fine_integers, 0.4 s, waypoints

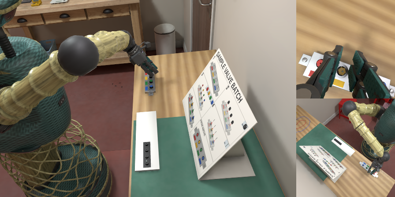R 624 229 57, 51 14 -85, 25 -97 0, 23. Base. Camera 839 -838 766, -18 75 -64, 98 15 -10
62370,22883,5723,-29285,-3784,-8361,2299,0,0,0

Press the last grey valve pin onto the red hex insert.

62389,22581,7403,-29292,-3767,-8384,2300,-18,6,-1
